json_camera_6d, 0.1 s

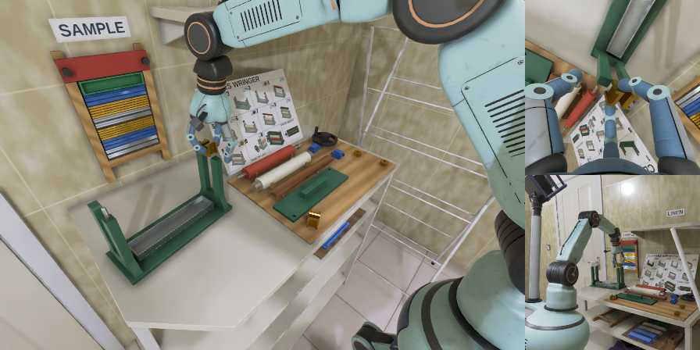R -127 -71 617, -14 73 67, -76 -51 40, 50, tips 0 -56 147, 20 6 145, -20 7 145. Base. Camera 524, 3 -80 -60
{"arm": {"position": [-0.127, -0.071, 0.617], "rotation": [-0.629, 0.454, -0.631, -0.764, -0.509, 0.396], "gripper": 0.050, "thumb": [0.000, -0.056, 0.147], "index": [0.020, 0.006, 0.145], "middle": [-0.020, 0.007, 0.145]}, "base": [0.000, 0.000, 0.000]}

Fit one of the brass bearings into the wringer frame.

{"arm": {"position": [-0.127, -0.068, 0.620], "rotation": [-0.629, 0.454, -0.631, -0.764, -0.510, 0.395], "gripper": 0.035, "thumb": [0.000, -0.056, 0.147], "index": [0.002, 0.004, 0.138], "middle": [-0.003, 0.005, 0.138]}, "base": [0.000, 0.000, 0.000]}
